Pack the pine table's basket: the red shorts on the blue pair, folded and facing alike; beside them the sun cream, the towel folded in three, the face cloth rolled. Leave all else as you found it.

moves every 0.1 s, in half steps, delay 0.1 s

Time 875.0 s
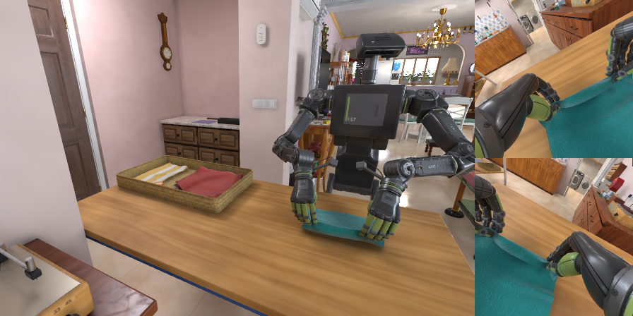C518 R563610418519596478459487410001t515536626i522551626m504552626r488547622l472549610e559578527 L597609401471596502550513586002t516460623i521443625m504443625r487447622l472445609e698566442

R492502484490500506500 L492504482488500506500
R492502484490500506500 L492502482488500506500
R492502484488500504500 L492500484490500506500
L496500492494500504500
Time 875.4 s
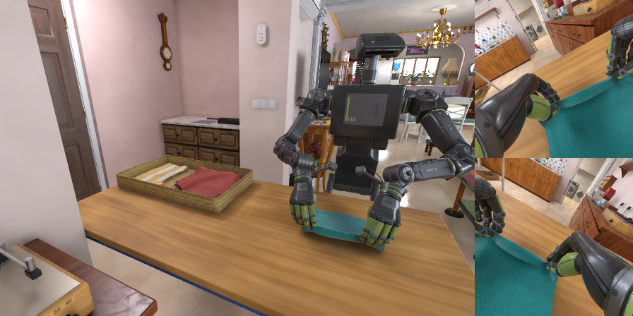C518 R561610413515594470460478411001t515536626i522551626m504552626r488547622l472549610e560578526 L595610396467594495549522584002t516460623i521443625m504443625r487447622l472445609e697567443

R500498498
hold
hold
R500498502
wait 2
L502498502
hold
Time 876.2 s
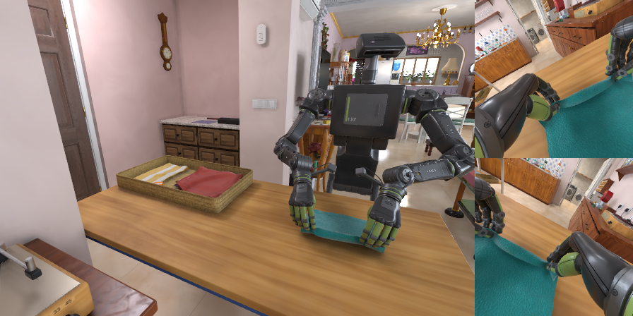C518 R561611412514594468460476412001t515536626i522551626m504552626r488547622l472549610e561579526 L594610396466594493549524584002t516460623i521443625m504442625r487447622l472445609e696568443

hold
R502500502490500506500t501517495 L502502502490500506500t500496499i500504499
R502504502480500510500t501516495i499492497 L502504502482500510500t500497499m500502500
R502506502476500510500t501515496i499493498 L502506502478500512500
R502504502476500510500m501497499 L500504500478500514500t500498500i499503499
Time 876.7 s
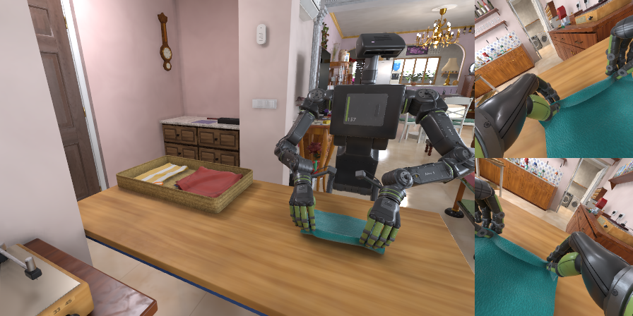C518 R560612412510591460461466414001t515536626i522551626m504552626r488547622l472549610e562581528 L594611395461591485548533581003t516460623i521442625m504442625r487447622l472445609e698571445

R502506502478502510500t501514496 L500506502478500514500
R500508500478502510500 L500506500478500512500
R500510500478500510500 L500510500480500512500i500504499r500501500l500501500
R500512500480500510500 L500514500480500512500
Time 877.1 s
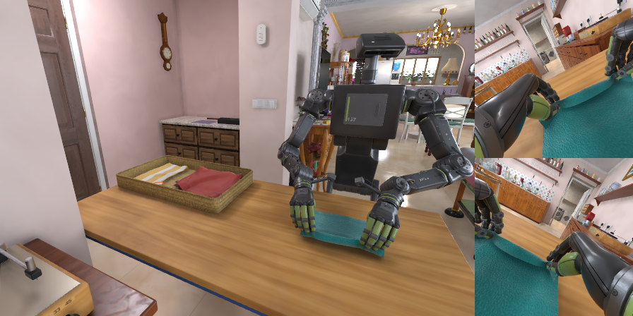C518 R560613411503583445464450422001t515537626i522552626m504552626r488547622l472549610e567587533 L594612395453583471544550574003t516460623i520442625m504443625r487447622l472445609e700578451

R502512500482500508500i498492497 L502514500482500510500e492532536
R502512500482500508500 L500514500482500510500e488532538
R500514500480500508500m500496498 L500512500482500510500
R500514500482500508500i499492497 L500514502484500510500
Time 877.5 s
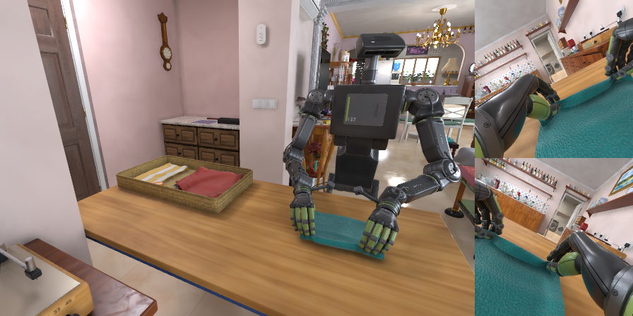C518 R560616411498575434468437430001t515537626i521553626m504552626r488547622l472549610e574592535 L593616394446575461539563567003t516460623i521442625m504443625r487448622l472446609e698585459

R500506502490500506500 L502508502490500506500
R502502502496500502500
Rt501511497 L502498500498498500500
hold
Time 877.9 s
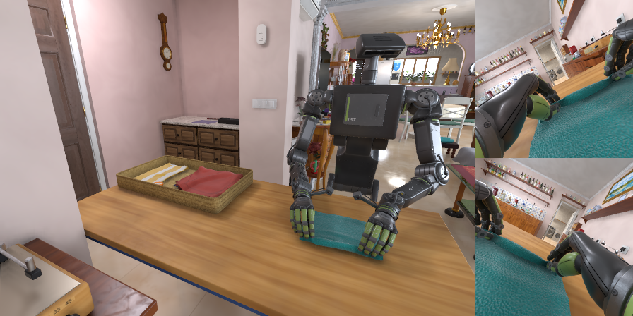C518 R560618410496570429470431434001t515537626i522554626m504553626r488547622l472549610e579594535 L593617394444571457537568563003t516460623i521442625m504443625r487448622l472446609e696590466

hold
R500494498512500494500m500496498 L498490496512500494500
R498492494526500488500t501507498i499495499m500499499r499503500l500504500 L494488494522500488500t499500500i500502499m500500499r500498500l500498500e514446424
R496494494530500486500t501500498i500504500m500505499r500507500l499509500 L496492492526500484500t499505501i500498500m500497500r500493500l500494500e510438424
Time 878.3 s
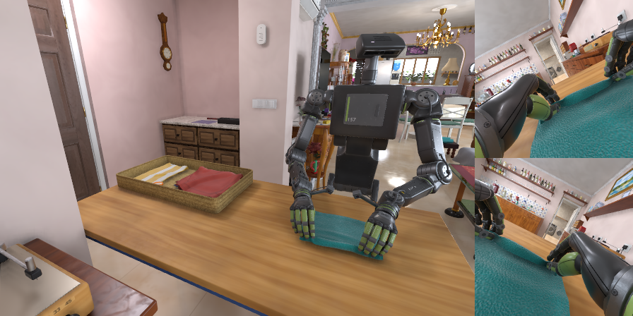C518 R560617410498574433468436430001t514537626i522553626m504553626r488547622l472549610e577593535 L593616393446574460539564567003t516460623i521442625m504443625r487448622l472446609e696589464

R498498494528500488500t501495498i500510500m500509499r500512501l500513500 L500498494526500484500t499507501i500496500m500496500r501493500l500491500
R498498496526500490500t500494499i500508499m500508499r501509500 L498496496526502486500t500507501i500496500m500496500r500492500l500492500
R498496498524500490500t500494500i499507499r500508500 L500498498522502486500r500495500l500495500
R498496500i499502499l501504500 L500496500514500492500t500502500
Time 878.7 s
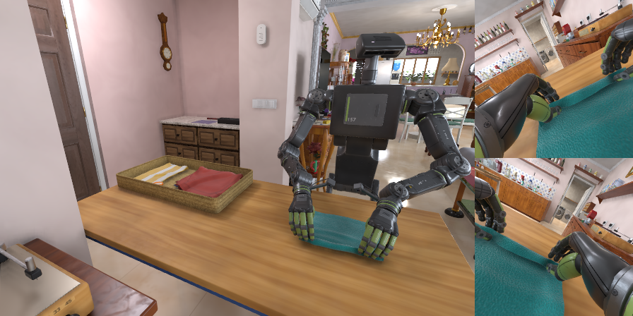C518 R559618409505586450463455419013t515533624i521561626m504561625r488558622l472562610e567585530 L592617392455586476545545577014t515467624i521439625m504439625r487440622l472437609e697577451

R500498500504500498500
R502498502t500499500i500499500
Rr500501500
R502498502502500500500t500504500i500496500m500496500r500495500l500494500e492490494 L502498502502500498500t500495500i500505500m500504500r500505500l500505500
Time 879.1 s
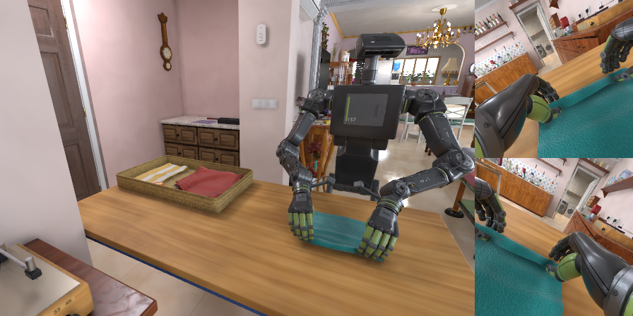C518 R559618409507588454462459417015t515532624i521562625m504562625r488562622l473565610e564583528 L592617392457588479546541579015t515468624i521438625m504438625r487438622l472436609e696574448

R500498500510500496500i500495500e484478484 L500500500510500494500
R498498498520500490500i500495500m500496500r500495500l500494500 L500500498518500488500t500495500i500505500m500504500r500505500l500506500
R498500496524498488500t500503500i500495500m500495500r500495500l500494500 L498498498524500486500t500495500i500505500m500505500r500505500l500506500
R500498498524498490500t500503500i500495500r500495500l500494500 L498498500524500486500t500496500i500505500r500505500l500506500
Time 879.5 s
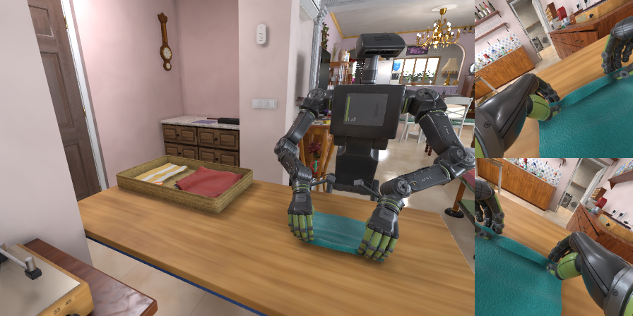C518 R559618409512592463460470413007t515536624i521557625m504558625r488557622l473558610e562579526 L592618392463592488548530582006t515463624i521443626m504442625r487443622l472442609e694570445

R502498502516500494500t500504500i500494500m500495500r500495500l500494500 L500498504514500492500t500495500i500506500m500505500r500506500l501506500
R504498506t500504500i500494499m500495500r500494500l500494499 L504498506t500493500i500507499m500505500r500506500l501506500
Rt499504500i500494499m500495500r500494500 Lt500491499i500508498m500506500r500506500
R502498506t499504500i500495499m500495500 L504500504t500495498i500505498m500507499
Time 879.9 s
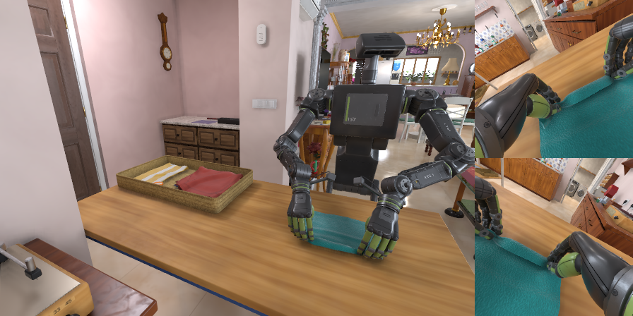C518 R559618409515595471459480411000t516539624i521551626m504552625r487550622l472550609e560575522 L593618393468595496550521584003t515463626i522446627m504446627r487450622l472449610e692566443

Rt499505500i500496499m500495500 L502500504t500494498m500506498
Rt500506500 Lt500488497i499507498m500504498
Rt500507499 Lt500486497i499508498m500503498
Rt500506498
